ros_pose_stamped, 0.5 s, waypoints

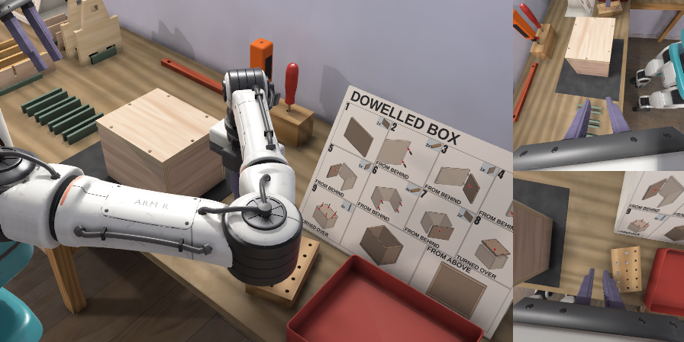R 413 -347 109, 2 1 -100, -12 -99 -1, 20. L 452 190 231, 7 -43 -90, -99 -14 -1, 37. Base. Camera -192 -743 812, 65 40 -65, 54 -84 1
right_pose: {position: {x: 0.4129, y: -0.3474, z: 0.1085}, orientation: {x: -0.998, y: 0.059, z: -0.011, w: 0.004}}
right_gripper: {position: 0.0203}
left_pose: {position: {x: 0.4518, y: 0.1895, z: 0.2306}, orientation: {x: 0.735, y: -0.640, z: 0.173, w: 0.143}}
left_gripper: {position: 0.0368}
base: {forward: 0.0000, left: 0.0000, turn_left: 0.000}

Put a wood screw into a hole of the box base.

right_pose: {position: {x: 0.4251, y: -0.4047, z: 0.0703}, orientation: {x: -0.998, y: 0.057, z: -0.004, w: 0.000}}
left_pose: {position: {x: 0.4521, y: 0.1892, z: 0.2304}, orientation: {x: 0.735, y: -0.640, z: 0.173, w: 0.143}}
base: {forward: 0.0004, left: -0.0001, turn_left: 0.000}
